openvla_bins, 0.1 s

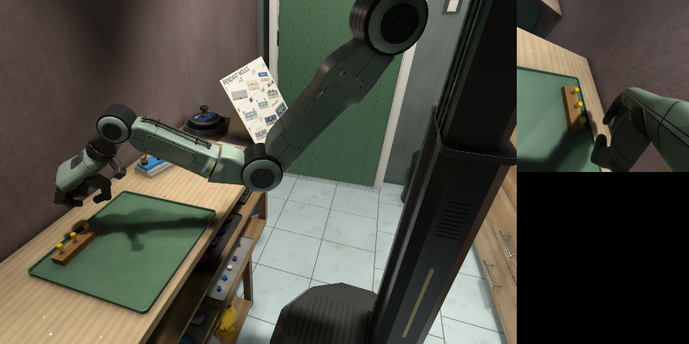R -442 81 810, -9 67 74, -95 17 -27, 11, tips 22 35 129, 23 78 131, 8 52 90, -13 49 80. Base. Camera 585, -2 -84 -54

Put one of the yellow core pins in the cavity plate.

125 134 122 128 125 124 25 128 128 128 128 128 128 128 128 128 128 128 128 128 128 128
